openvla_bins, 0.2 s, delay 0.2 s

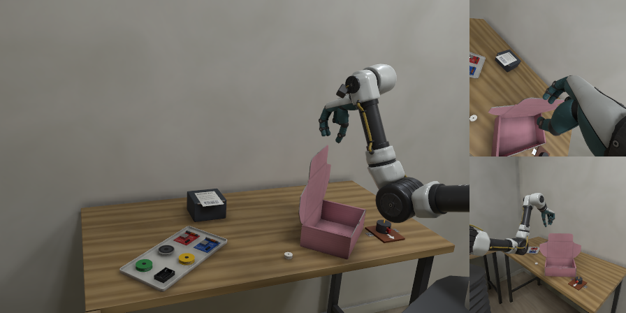R 286 -63 1259, -7 90 44, -52 -41 75, 36, tips 15 21 124, 23 73 125, 6 72 125, -10 40 66, -22 39 60. Base. Camera 1510, 4 -95 -32

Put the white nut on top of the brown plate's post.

107 151 126 132 105 113 96 128 128 128 128 128 128 128 128 128 128 128 128 128 128 128 128 128 128
